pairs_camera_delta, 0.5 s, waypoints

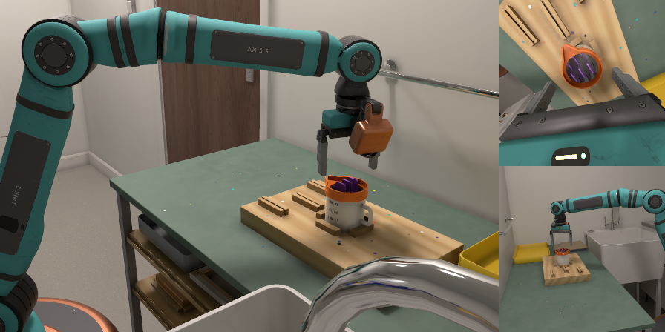R 207 0 1057, 1 93 37, 96 -11 26, 106. Base. Camera 574, -1 -93 -37

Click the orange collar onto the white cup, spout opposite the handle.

position x=+0 y=-29 z=-12 | base forward=+0 left=+0 turn_left=+0.0
